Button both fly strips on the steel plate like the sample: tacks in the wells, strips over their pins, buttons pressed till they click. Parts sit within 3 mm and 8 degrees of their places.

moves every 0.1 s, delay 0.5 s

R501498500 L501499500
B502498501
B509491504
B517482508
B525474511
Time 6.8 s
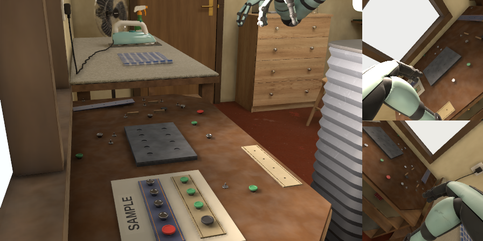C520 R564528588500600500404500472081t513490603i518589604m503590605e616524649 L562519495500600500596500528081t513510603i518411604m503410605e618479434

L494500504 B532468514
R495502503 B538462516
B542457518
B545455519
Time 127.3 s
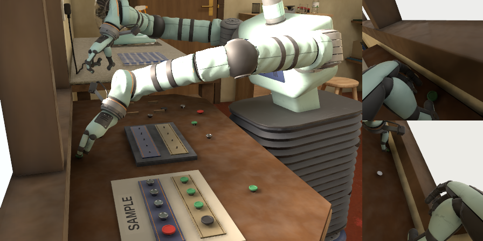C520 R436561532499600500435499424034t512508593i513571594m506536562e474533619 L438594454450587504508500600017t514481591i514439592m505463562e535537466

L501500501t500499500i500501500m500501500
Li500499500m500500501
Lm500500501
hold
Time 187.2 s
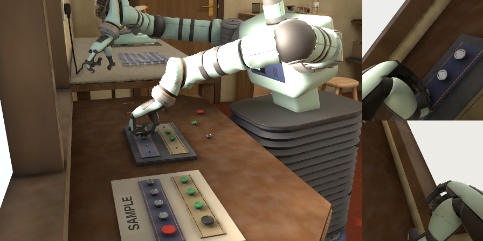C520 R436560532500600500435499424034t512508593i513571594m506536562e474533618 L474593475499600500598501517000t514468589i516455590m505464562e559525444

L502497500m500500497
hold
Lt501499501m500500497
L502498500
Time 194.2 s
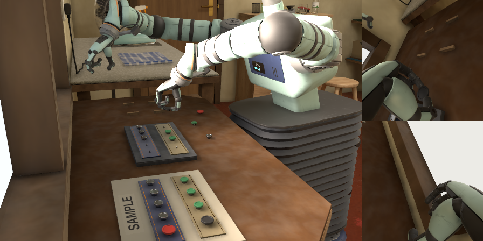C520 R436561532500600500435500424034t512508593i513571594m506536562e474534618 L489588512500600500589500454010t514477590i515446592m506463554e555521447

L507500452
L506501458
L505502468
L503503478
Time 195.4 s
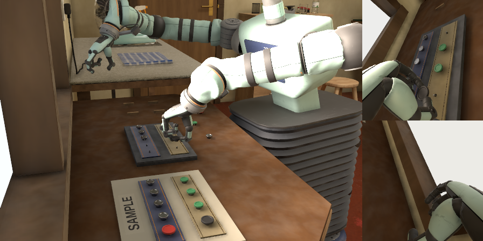C520 R436561532500600500435500424034t512508593i513571594m506536562e474534618 L496590460500600500589500454010t514477590i515446592m506463554e585526433

hold
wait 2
L502504502
L503508503
L503507503
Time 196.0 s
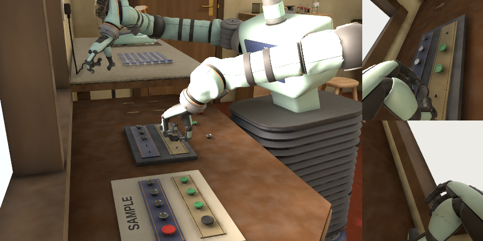C520 R436561532500600500435500424034t512508593i513571594m506536562e474534618 L496590461500600500589500454010t514477590i515446592m506463554e585526433

L501504502
L501503501
L501502500
L501501500e496499501
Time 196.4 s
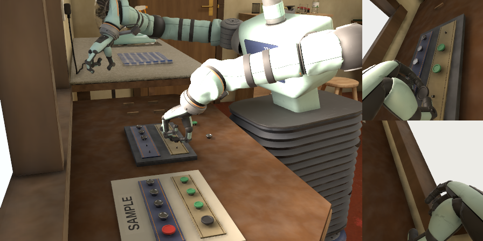C520 R436561532500600500435500424034t512508593i513571594m506536562e474534618 L496591461500600500589500454010t514477590i515446592m506463554e585526433

L501501501
hold
hold
hold
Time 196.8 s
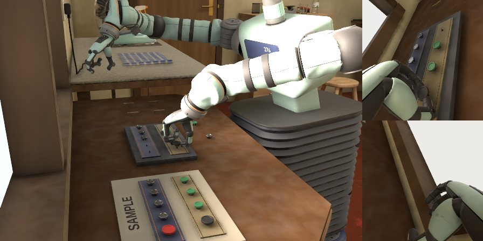C520 R436561532500600500435500424034t512508593i513571594m506536562e474534618 L496594462500600500589500454010t514477590i515446592m506463554e584527433

Lt501498499
Lt500499499i500502499
Lt499500500i500500501
Lt499501500i500499500
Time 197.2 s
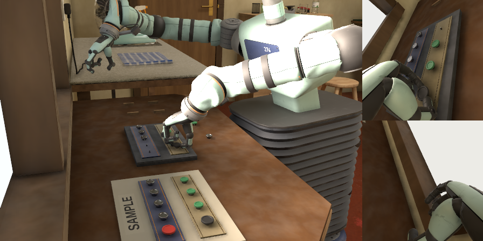C520 R436561532500600500435500424034t512508593i513571594m506536562e474534618 L496595462500600500589500454010t514477590i515446592m506463554e584527433

Lt499502500i500499500
Lt500503500i500498499
Lt500503500i500498500
Li500497500
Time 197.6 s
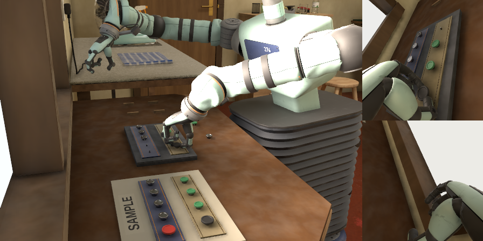C520 R436561532500600500435500424034t512508593i513571594m506536562e474534618 L496595462500600500589500454010t515477590i515446592m506463554e584527433

Lt500501500m500501504
L501496501t500499500m500500505
L501494501t500499500m500500505
L500493501m500500504
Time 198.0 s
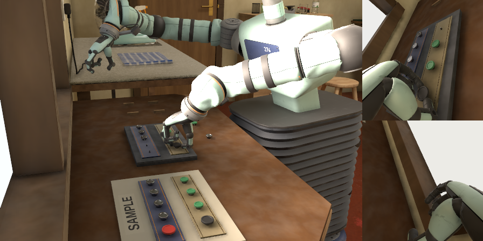C520 R436561532500600500435500424034t512508593i513571594m506536562e474534618 L496595462500600500589500454014t514479590i515444592m506463554e584527433

L500492501
L501493501m500500502
hold
hold
Li499501499
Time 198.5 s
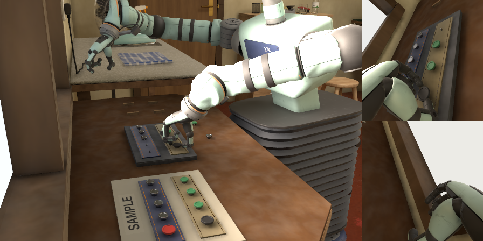C520 R436561532500600500435500424034t512508593i513571594m506536562e474533618 L496594462500600500589500454015t514480590i515441592m506463559e584526433

Lt501495500i500506499
Li500505500
Li501505500
Lt500498500i500505500
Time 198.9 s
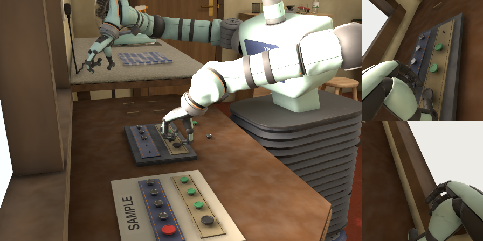C520 R436561532500600500435500424034t512508593i513571594m506536562e474534618 L496592462500600500589500454015t514480590i515441592m506463562e584526433

Li501505500
Lt500498500i501505500
Lt500497500
Lt500497500i500502500
Lt500497500
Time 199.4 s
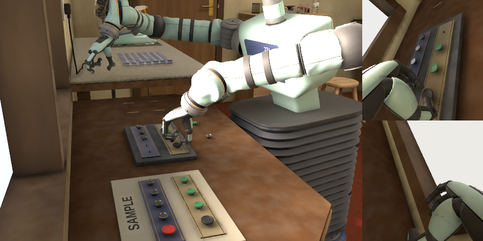C520 R436561532500600500435500424034t512508593i513571594m506536562e474533618 L496592462500600500589500454008t515475590i515447592m506463562e584526433

Lt500496500
Lt500499499i500502499
Lt500498500i499500500
L501500501t500499499i500501499
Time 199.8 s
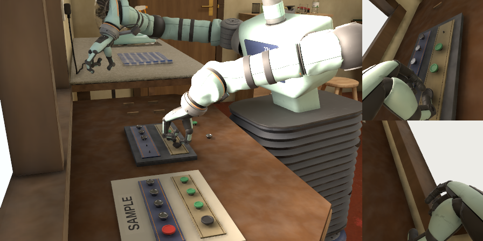C520 R436561532500600500435500424034t512508593i513571594m506536562e474534618 L496592462500600500589500454003t515473591i516452592m506463562e584526433

L501503501t500499500i500499500
L501506501
L501508501
L501512500499500500500
L500515500t500498500i500502500m500500499
L500516500t501497500m500500497
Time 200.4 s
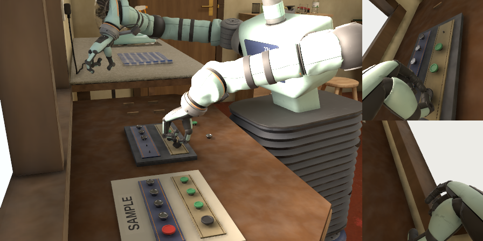C520 R436561532500600500435500424034t512508593i513571594m506536562e474533618 L496592462500600500589500454000t515469590i516453591m506463562e584526433

L501515499i500502501
L502509499m500500497
L503500499t501500503m500500497
L503496499
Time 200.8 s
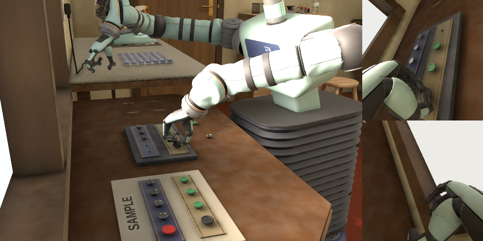C520 R436560532500600500435499424034t512508593i513571594m506536562e474534618 L496594462499600499589501454000t514469588i516453589m506463562e584527433

Lm500500497
Li500501501
Lt500499500m500500498
Lt500500501i500500501
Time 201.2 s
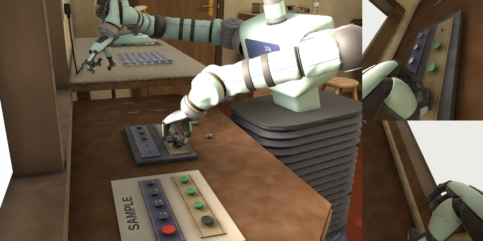C520 R436561532500600500435500424034t512508593i513571594m506536562e474534618 L496594462499600499589500454000t514465586i516455587m506463559e583527433

Lm500500501
hold
L504495504500502500500t500502501i499498501m500500502
L508488510500506500500t500508502i499492501m500500504
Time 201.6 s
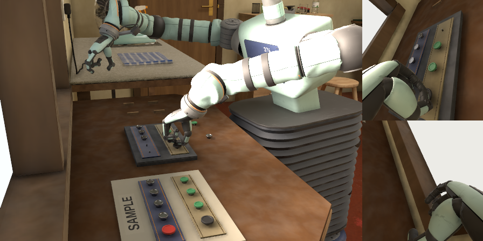C520 R436561532500600500435500424034t512508593i513571594m506536562e474534618 L496593462500600499589500454000t515466589i516455590m506463556e584527433

L515486517500509500500t499512502i498488501m500500505
L521488524500511500500t500511500i499489500
L526493530500512500500m499500503
L530498536500512500500t500503499e507496499
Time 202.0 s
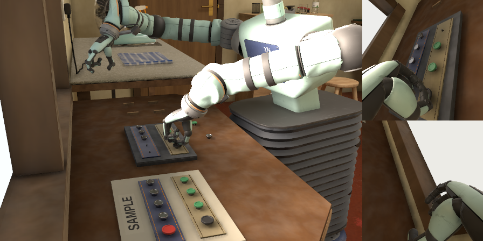C520 R436561532500600500435500424034t512508593i513571594m506536562e474534618 L497593462500600499589500454000t515466590i516455591m506463556e585526433

L529503535501512500500e504497499
L526506530501512499500
L520507522500510499500
L513505516500509500500
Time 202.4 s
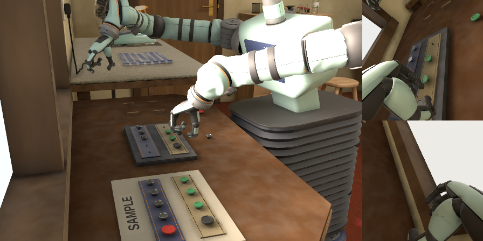C520 R436560532500600500435500424034t512508593i513571594m506536562e474533618 L504588470499600499581500442012t514477591i514443591m506463561e589524433

L508502510501506500500
hold
L501499501
hold
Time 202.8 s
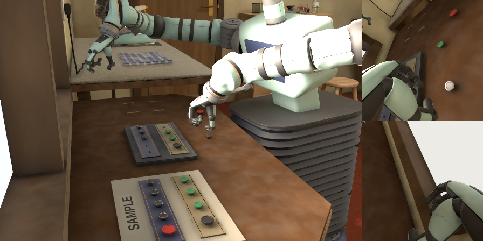C520 R436560532500600500435500424034t512508593i513571594m506536562e474533618 L514590482499600499571500430014t514479590i514442591m505463562e591523433

hold
hold
L502506501499500500500
L503513502
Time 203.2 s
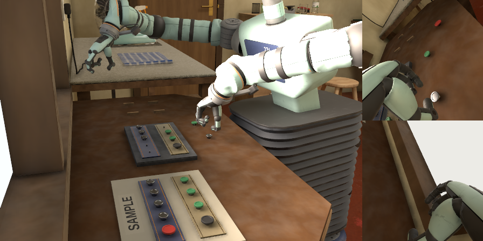C520 R436561532500600500435500424034t512508593i513571594m506536562e474534618 L518592487499600500565500424014t514479590i514442591m505463562e591524433

L503513502
L502510502
L502507501
L501503501500500499500
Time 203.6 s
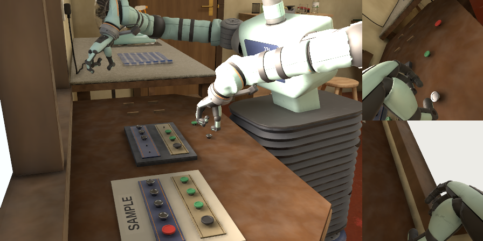C520 R436561532500600500435500424034t512508593i513571594m506536562e474534618 L518592487499600500565500424014t514479590i514442591m505463562e591524433

hold
L501499501
hold
hold
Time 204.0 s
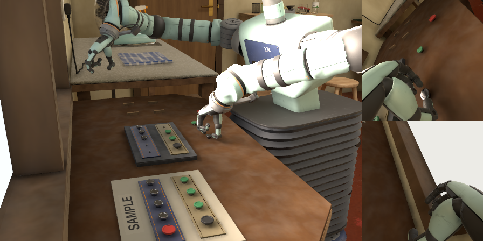C520 R436561532500600500435500424034t512508593i513571594m506536562e474534618 L519598487500600499565500424014t514479590i514442591m505463562e590527432

Lt500497500i500502500
Lt500495500i500505500
hold
Li500505500
Li500505500
Lt500501500i500501500
Lt500501499i500501499
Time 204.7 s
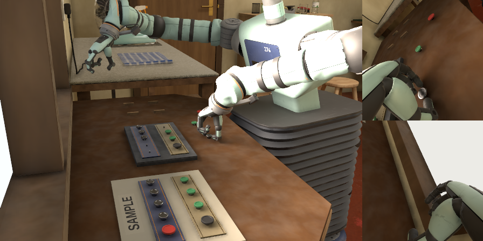C520 R436561532500600500435500424034t512508593i513571594m506536562e474534618 L519599487500600499565499424013t514479590i514442591m505463562e589527432

Lt500499499i500502499m501500497
Lt501497499i501504499
L500495501
L500490501t501497499m500500497
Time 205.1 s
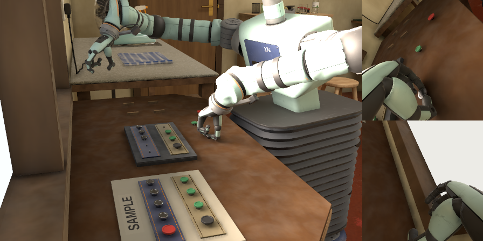C520 R436561532500600500435500424034t512508593i513571594m506536562e474534618 L519599487500600499565499424007t514475591i515447592m505463562e589527432

L501486501t500496499i500503499
L500483500m500500497
L491483495500497500500i500504499
L480484490500494500500m500500498
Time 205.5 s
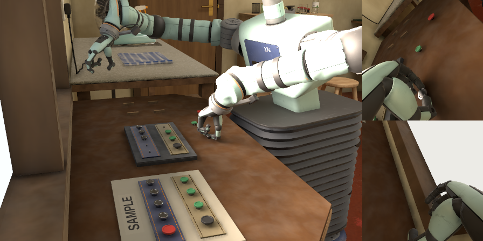C520 R436561532500600500435500424034t512508593i513571594m506536562e474534618 L519599487500600499565499424007t514475590i515448591m506463560e589527432

L469486485500492500500
L463489480500491501500e478500504
L460494478500491501500e475501505
L458497478499490501500
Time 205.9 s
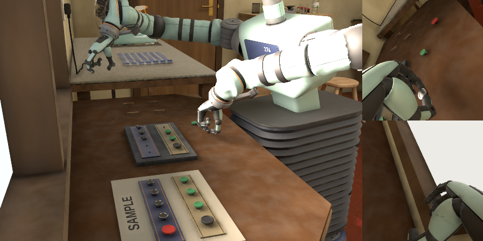C520 R436561532500600500435500424034t512508593i513571594m506536562e474534618 L518594487500600499565499424006t514474590i515448592m506463557e591525432

L457498478499490501500
L459499478499490500500
L464501480499490500500
L470502484499490501500
